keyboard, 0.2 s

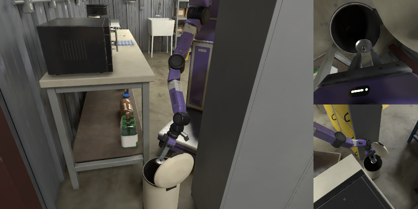R 46 832 894, -40 90 -14, -1 -16 -99, 34. Camera 1306, 1 48 88, 100 -2 0

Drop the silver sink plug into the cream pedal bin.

> z11
